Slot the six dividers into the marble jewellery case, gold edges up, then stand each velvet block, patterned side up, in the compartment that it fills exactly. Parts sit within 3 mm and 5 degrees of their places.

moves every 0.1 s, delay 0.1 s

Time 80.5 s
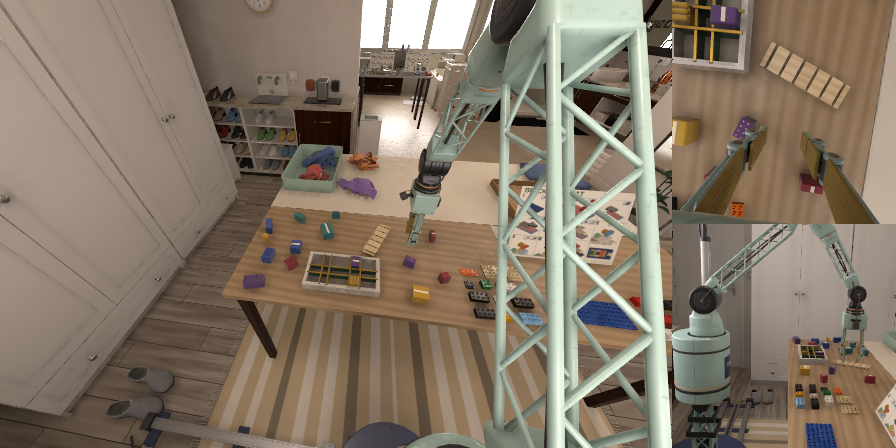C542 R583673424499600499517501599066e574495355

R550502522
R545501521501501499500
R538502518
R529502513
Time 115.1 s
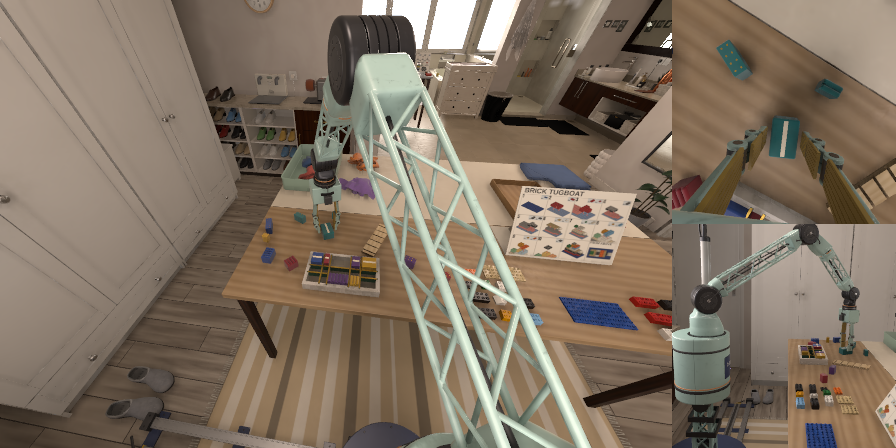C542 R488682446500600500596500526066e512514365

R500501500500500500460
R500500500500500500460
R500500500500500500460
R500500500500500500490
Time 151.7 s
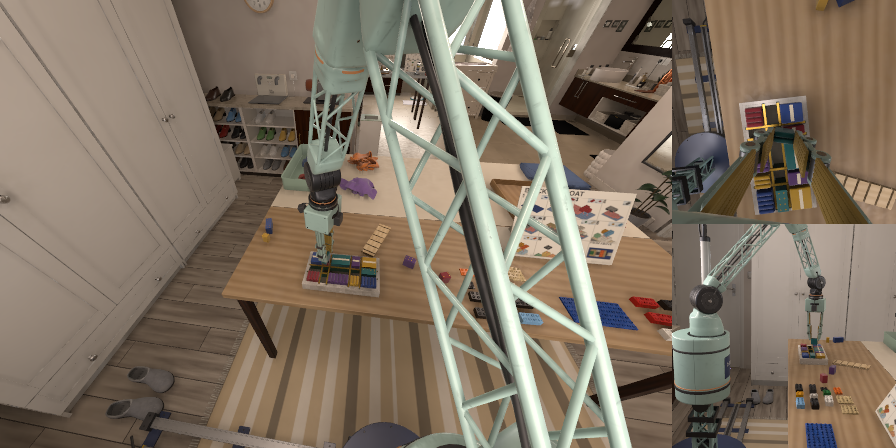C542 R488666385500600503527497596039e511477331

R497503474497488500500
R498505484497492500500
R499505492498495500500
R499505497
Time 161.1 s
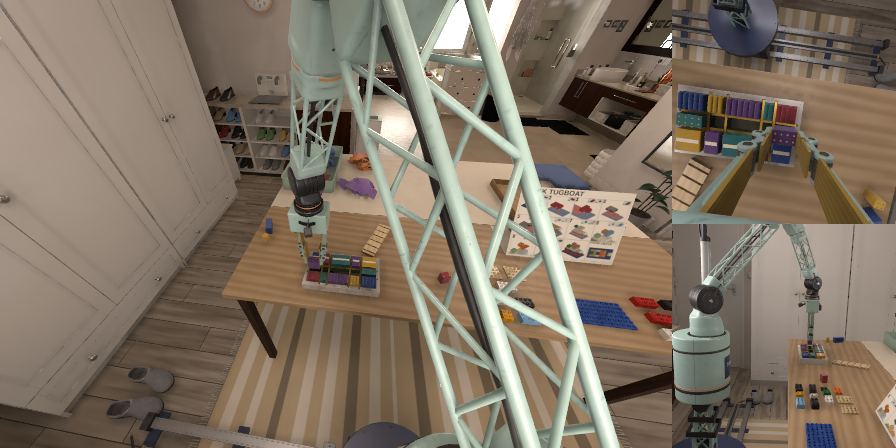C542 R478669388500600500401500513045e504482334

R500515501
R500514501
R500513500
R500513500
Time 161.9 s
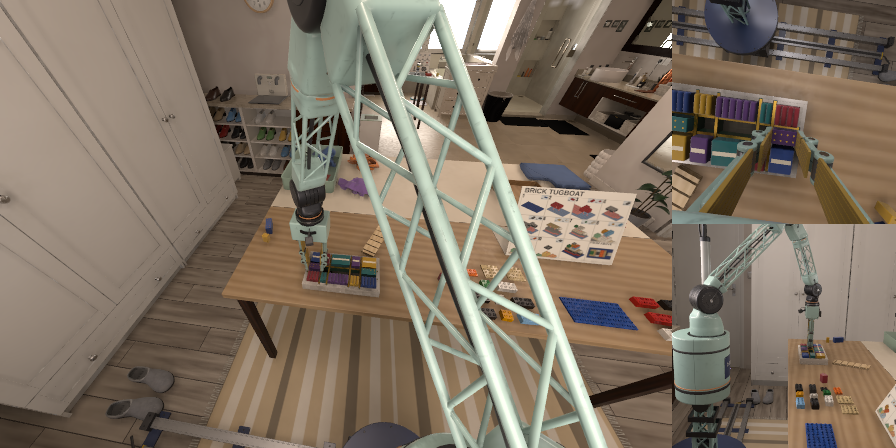C542 R478679388500600500401500513045e501489340

hold
hold
R500501500
R500501500500500500540
R500501500500500500540
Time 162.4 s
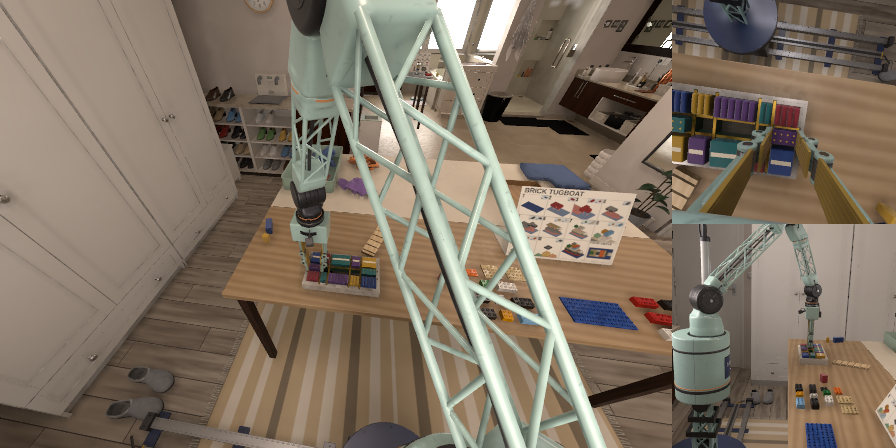C542 R478679388500600500401500513045e501489340

R500501500500500500540
R500501500500500500540
R500500500500500500532
hold
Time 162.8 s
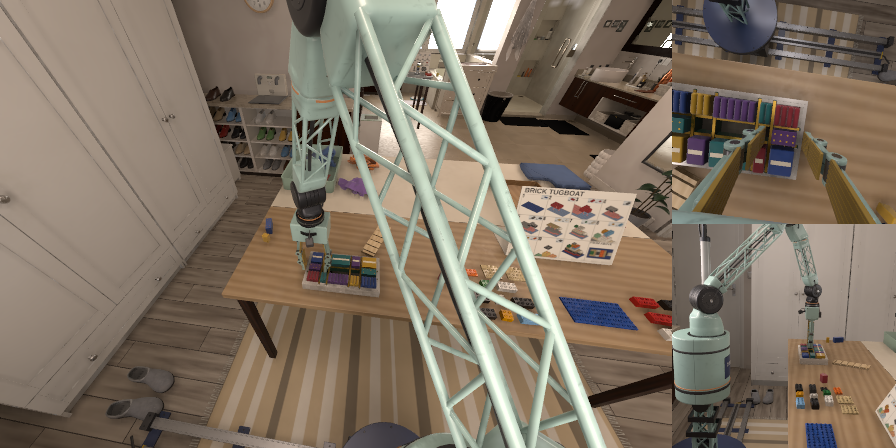C542 R478679388500600500401500513090e501489340

hold
hold
R500498500
R500490501500501500500
R497482504500503500500
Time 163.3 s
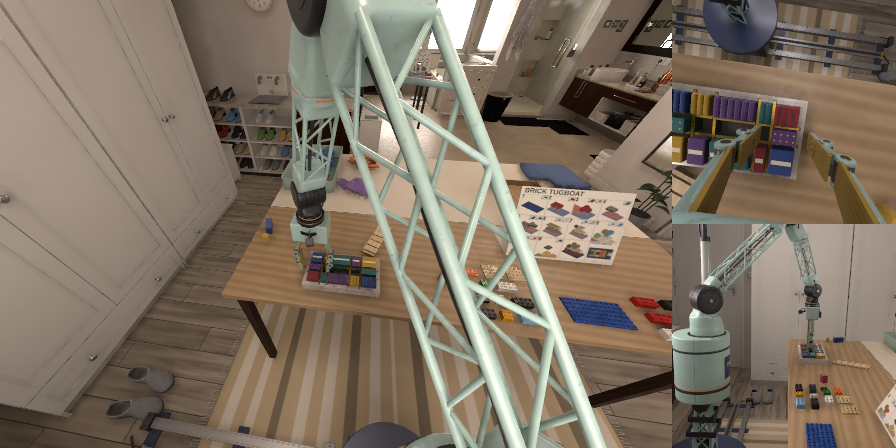C542 R478679388500600500401500513090e502488339

R485482516500510500500
R471488530500517499500
R463496539500521499500
R462500541500522500500
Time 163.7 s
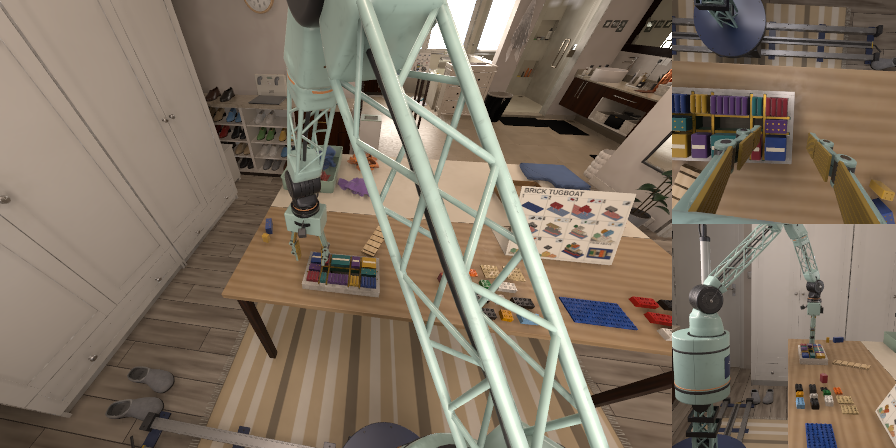C542 R470672396500600500404500530090e498490339

R463502541501522501500
R462502542501521501500
R461502541501521501500
R461503541502522501500
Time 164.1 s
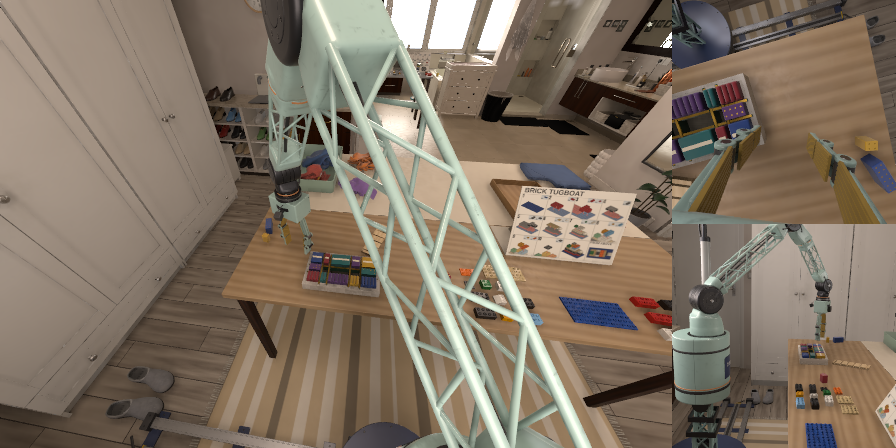C542 R455672413501600498418502558090e491501347

R462503541502522501500
R462501541502521501500
R462502541502521501500
R461503541503522502500
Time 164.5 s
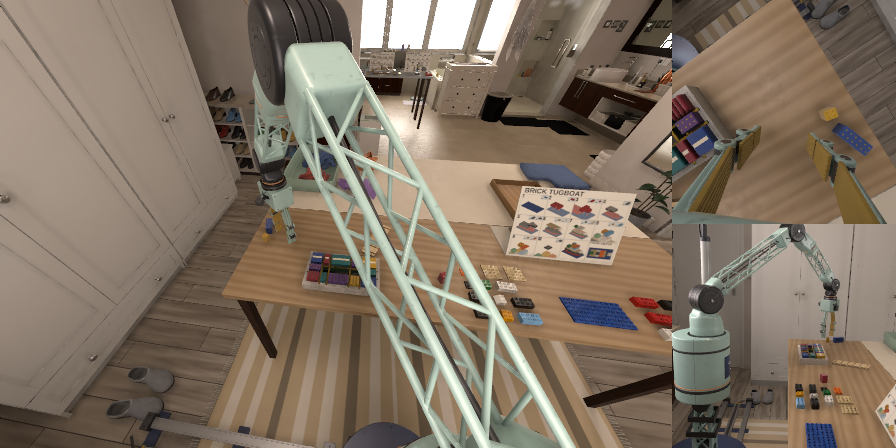C542 R437673432502600498444503583090e483516354

R461503541503522502500
R463503540502521501500
R467503535502518501500
R474503528503515502500
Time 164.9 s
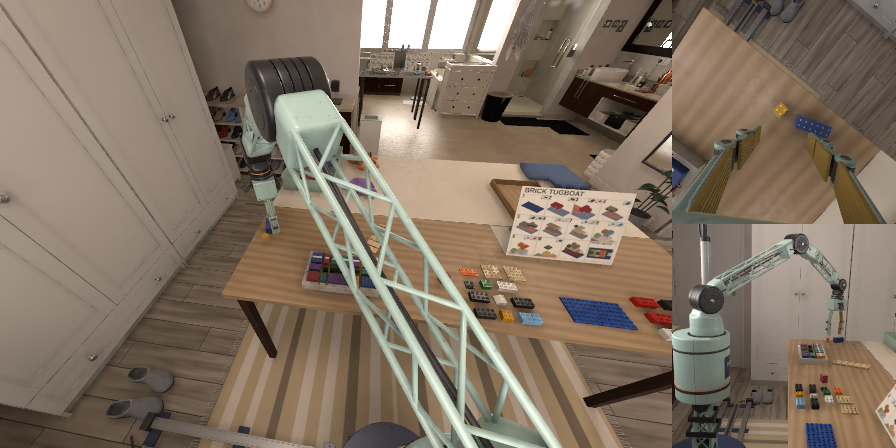C542 R424673446502600498468503595090e475534361

R481504520503511502500
R487504514503507502500
R492506508502504501500
R497504503
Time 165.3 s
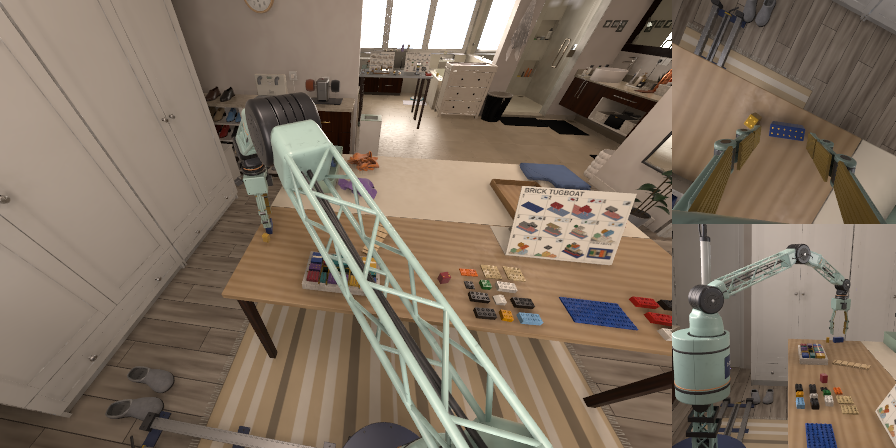C542 R416675454501600499482501598090e473543363

R499502501
R500501500501500501500
hold
hold
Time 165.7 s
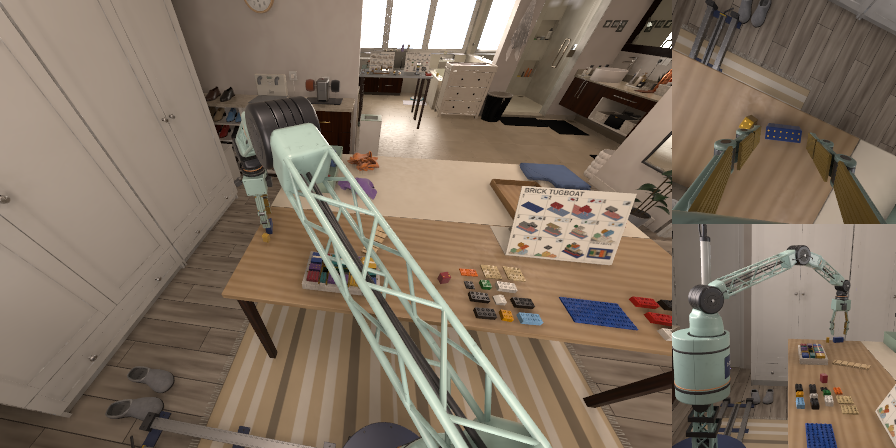C542 R416675454500600500483500599090e473542363

R500506500500499500500
R501512500
R501516500500499500500
R501513500
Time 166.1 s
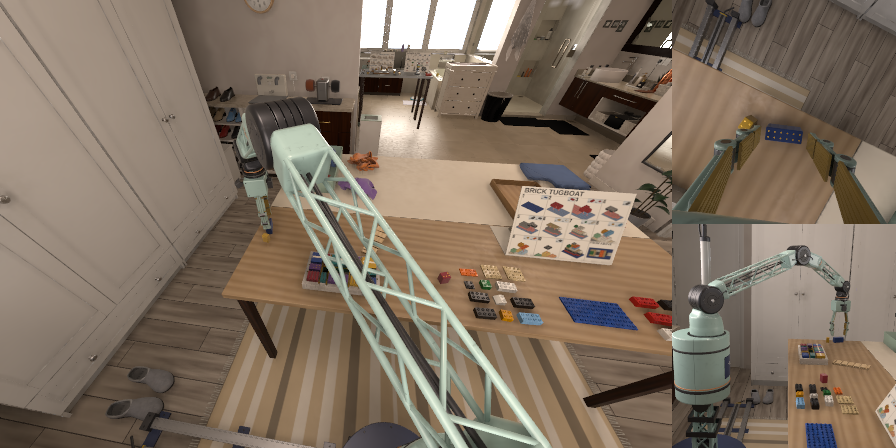C542 R416679454500600500482500598090e473544364

R500509500
R500506500
hold
R500501500
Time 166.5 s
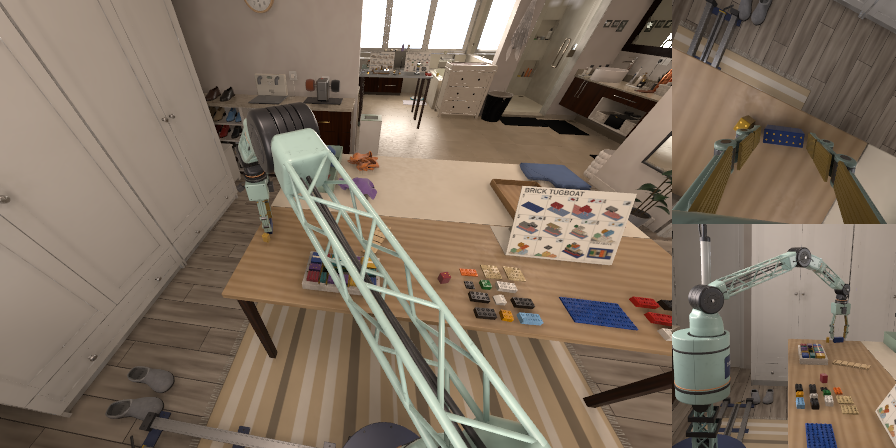C542 R416682454500600500482500598090e472546364

hold
hold
R500500500500499500460
R500500500500499500460
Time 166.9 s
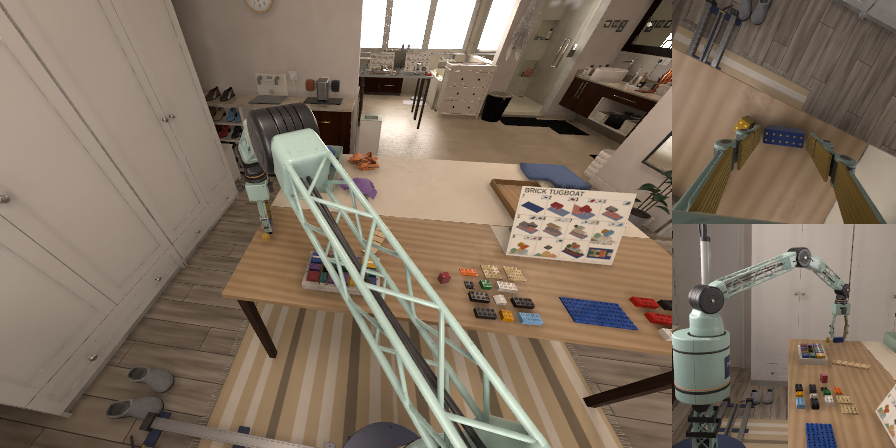C542 R416682454500600500481500598090e472546364

R500500500500500500460
R500500500500500500460
R500500500500500500490
R500500500500500500490
R500498500500500500490
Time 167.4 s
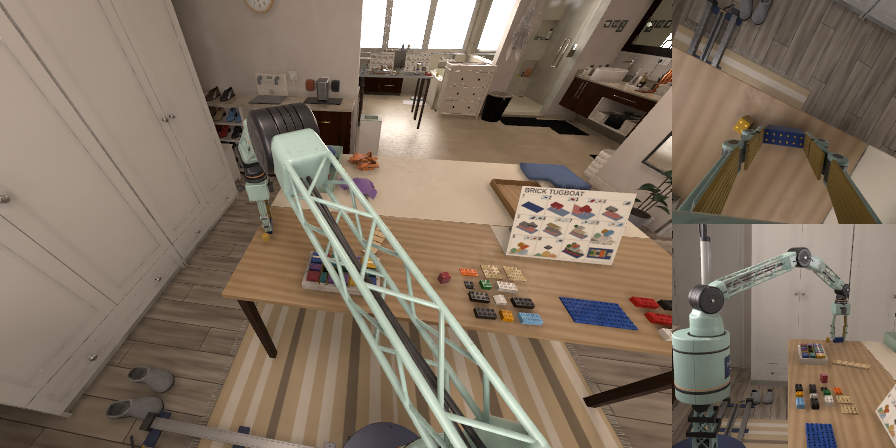C542 R416682454500600500481500598075e472546364

R501490499
R503479498
R511467491500495500500
R521463482500490500500
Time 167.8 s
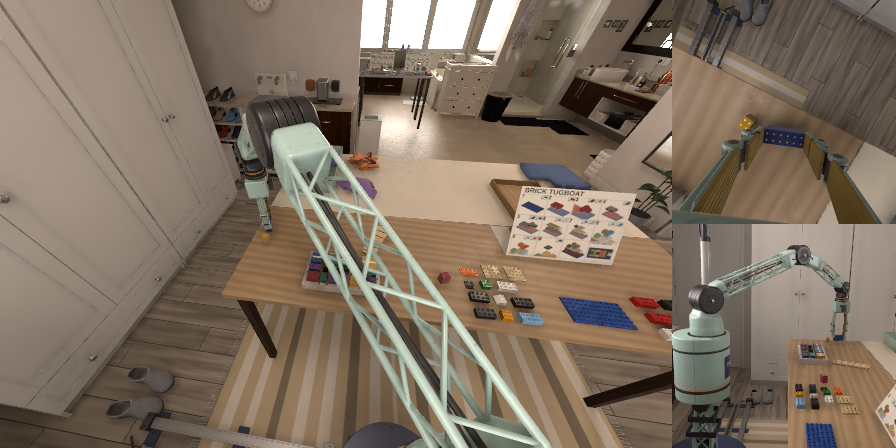C542 R418675453500600501478499598075e474538362

R532469473499486500500
R539481468499484499500
R543493466498482499500
R544497464497482498500
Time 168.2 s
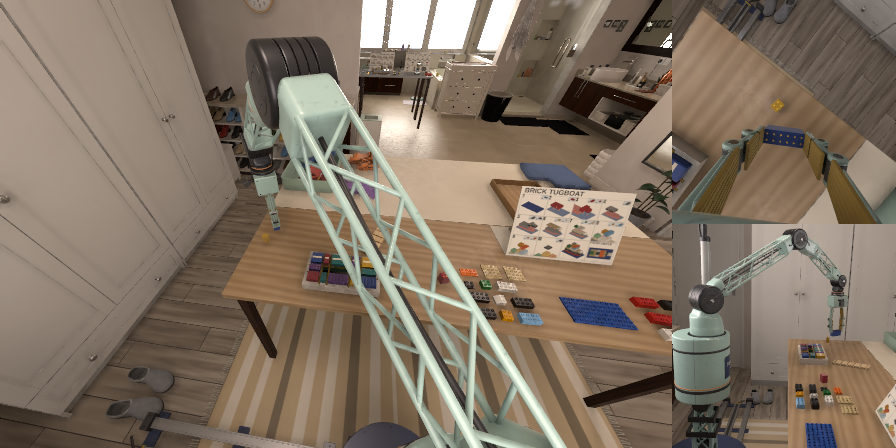C542 R435666439498600502454497589075e483515354

R543500465497483498500
R543501465497483498500
R544500465498482498500
R544500465498482498500
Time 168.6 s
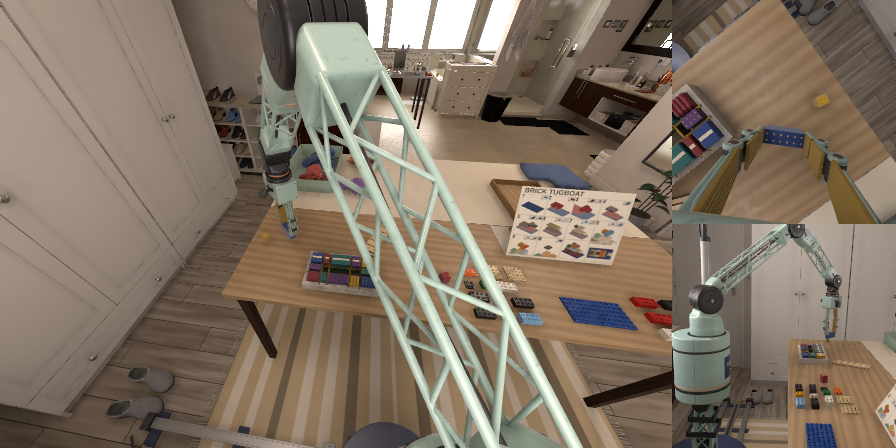C542 R451666426499600502435498576075e493501348

R543500464498482498500
R543500465498483499500
R543500464498483499500
R544500465498482498500
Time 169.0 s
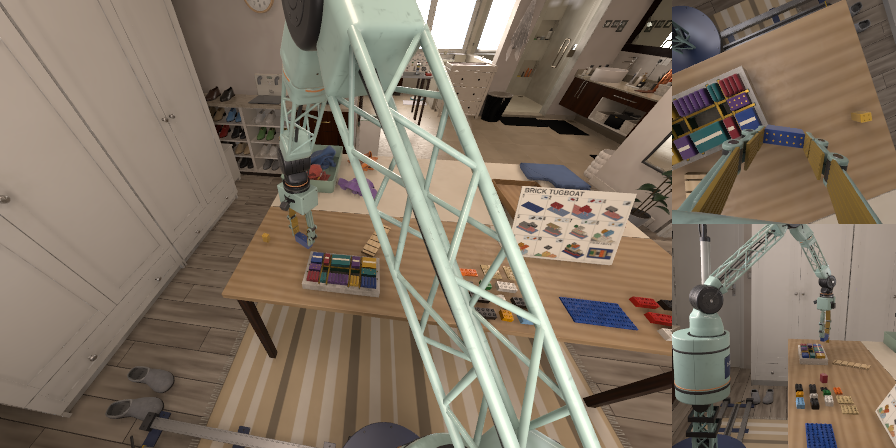C542 R471666409498600502416498554075e502490342

R543500465498482498500
R543501465498482498500
R543501465498483498500
R542501466498483498500
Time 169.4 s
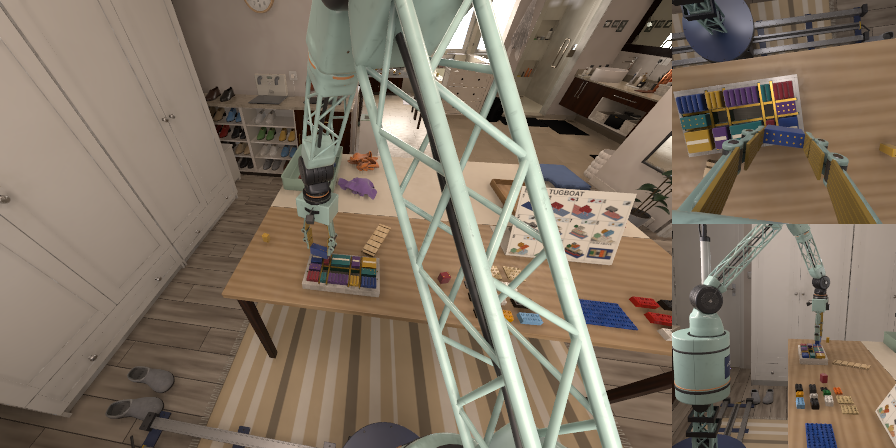C542 R487666396499600502406498534075e512482337

R537500470498485498500
R529501477499488499500
R521503484498492499500
R513505490498494498500
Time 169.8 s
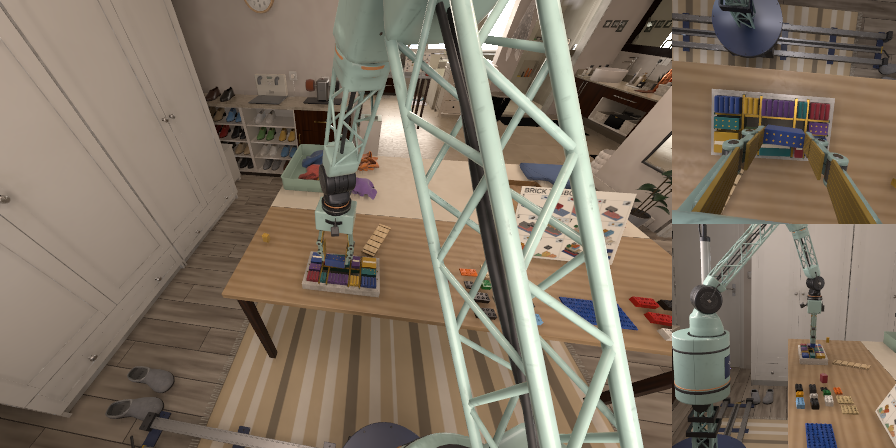C542 R500667386499600501401498516075e519477334

R507505495
R503504498500498499500
hold
hold
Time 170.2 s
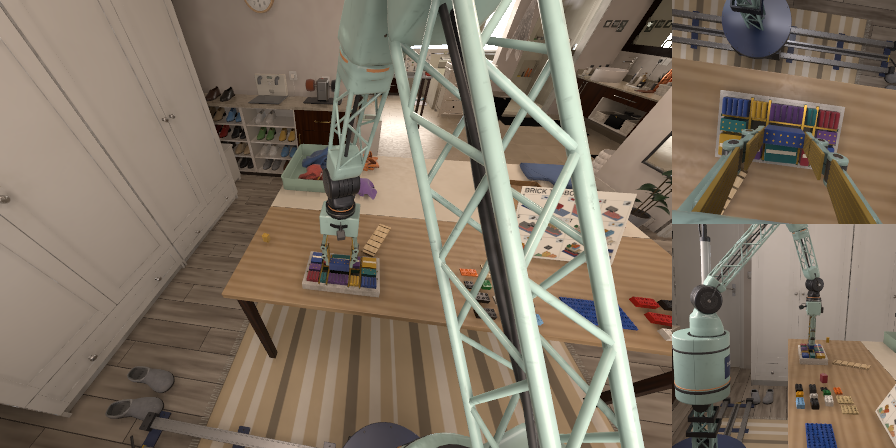C542 R502668385500600500401500512075e519478335

hold
R500506500
R500511500
R500515500
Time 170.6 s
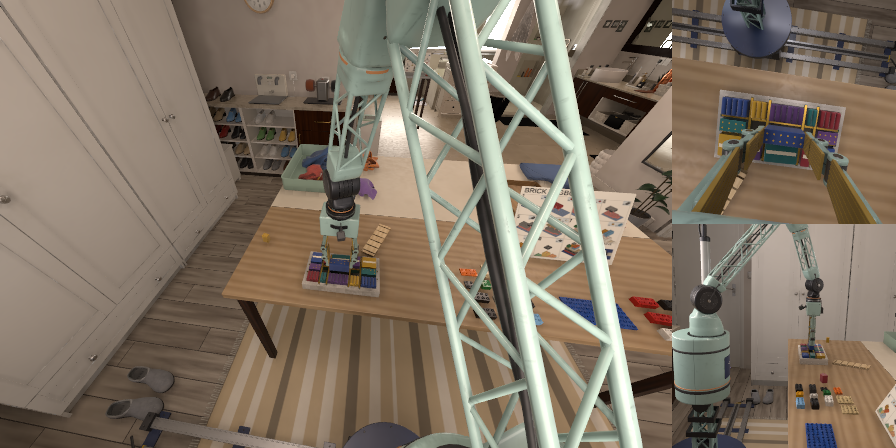C542 R502671385500600500401500512075e518479336

R500513499
R500513500
R500512500
R500511500
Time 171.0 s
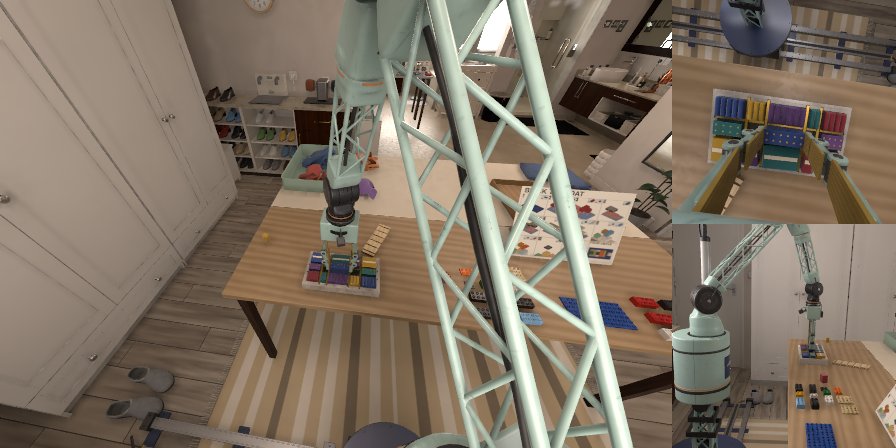C542 R502676385500600500401500512075e517483340

R500509500
R500507500
R500505500
hold
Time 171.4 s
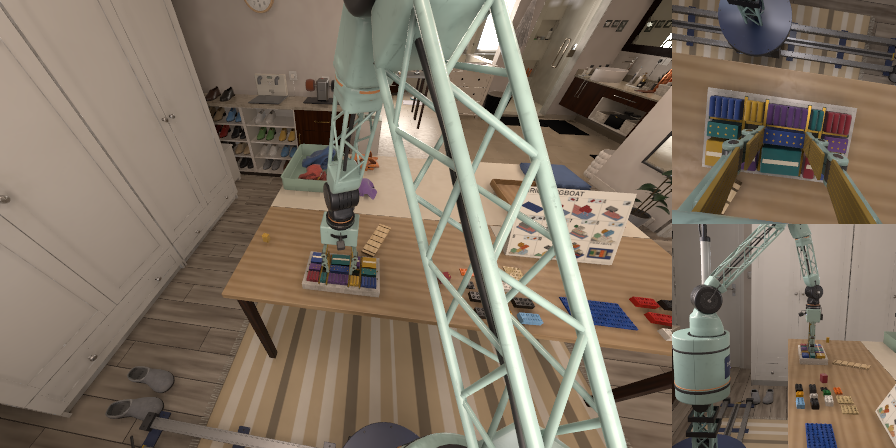C542 R502679385500600500401500513075e516485342

hold
hold
R500500500500500500510
R500500500500500500507
hold
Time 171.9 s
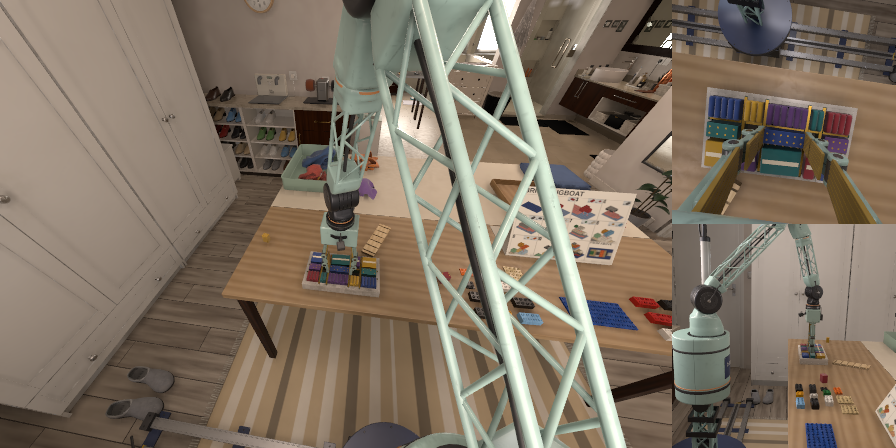C542 R502679385500600500401500512083e516485342

hold
R500495500
R499486500
R490481506500501500500
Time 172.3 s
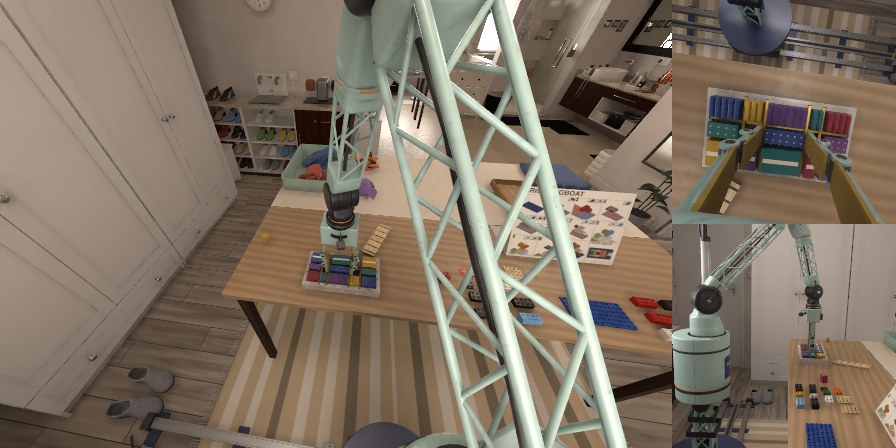C542 R502677384500600500401500512082e517483340

R474484516
R460492524499502500500
R454497526499502500500
R454500527500502500500
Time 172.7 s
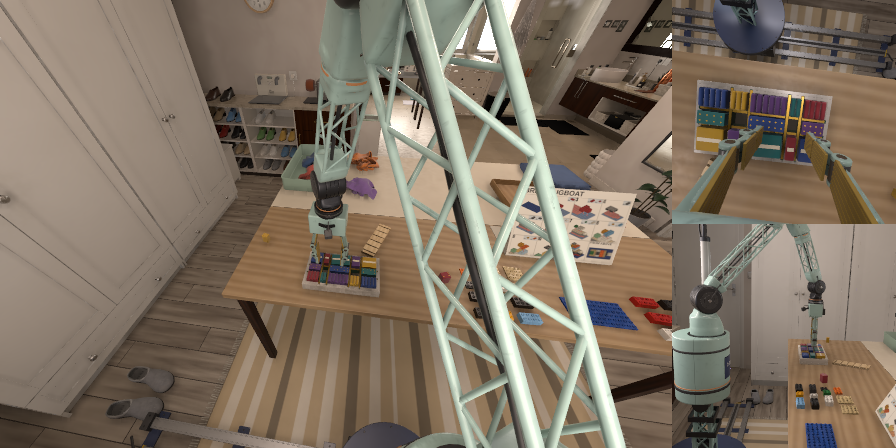C542 R488672393500600499401500515082e510485339

R453501527
R453502527501502501500
R454502528
R454502528501502502500
